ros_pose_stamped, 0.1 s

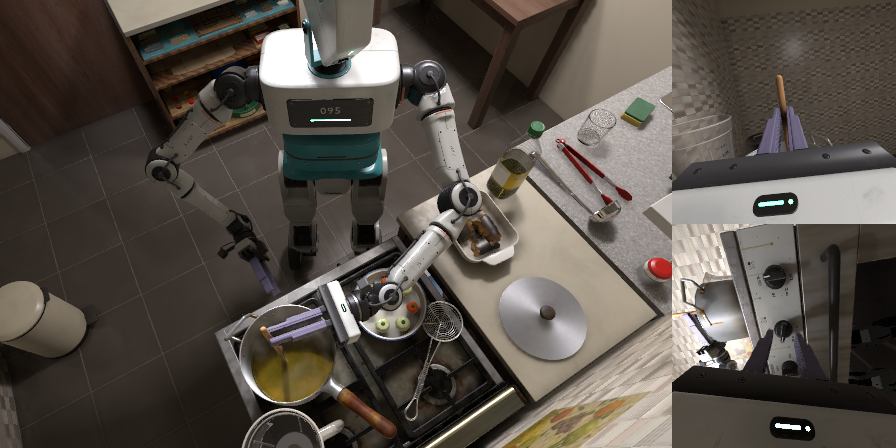R 436 -185 795, 87 49 0, -15 26 -96, 40. L 655 -120 1130, 36 -92 16, -93 -37 0, 11. Base. Camera 864 13 1978, -48 0 -88, 1 100 -1
right_pose: {position: {x: 0.4360, y: -0.1847, z: 0.7947}, orientation: {x: -0.551, y: 0.443, z: -0.261, w: 0.657}}
right_gripper: {position: 0.0398}
left_pose: {position: {x: 0.6549, y: -0.1199, z: 1.1300}, orientation: {x: 0.537, y: -0.365, z: 0.628, w: 0.429}}
left_gripper: {position: 0.0111}
base: {forward: 0.0000, left: 0.0000, turn_left: 0.000}

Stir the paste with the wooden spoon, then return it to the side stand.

right_pose: {position: {x: 0.4360, y: -0.1848, z: 0.7945}, orientation: {x: -0.551, y: 0.443, z: -0.261, w: 0.657}}
left_pose: {position: {x: 0.6870, y: -0.1157, z: 1.1302}, orientation: {x: 0.548, y: -0.349, z: 0.640, w: 0.410}}
left_gripper: {position: 0.0005}
